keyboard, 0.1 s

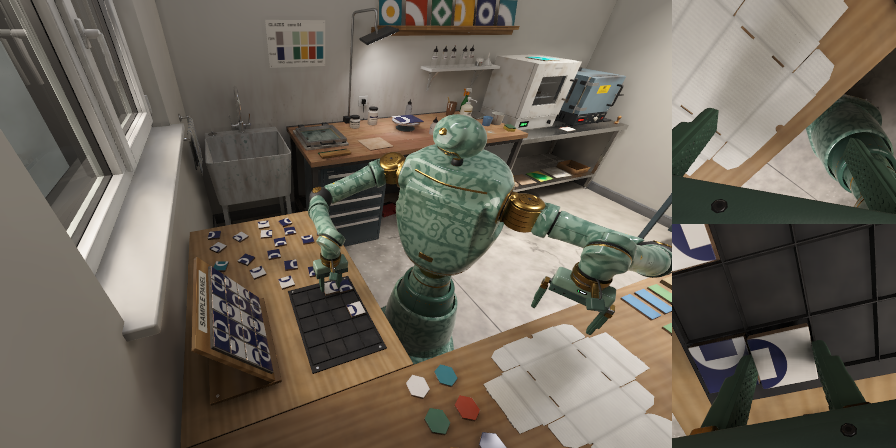R -4 815 740, 0 100 0, -94 0 -34, 49. L 579 618 474, 0 100 0, -77 0 64, 110. Base. Camera 847, 1 59 81, 100 -2 0

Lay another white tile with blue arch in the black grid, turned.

R> f2 z12
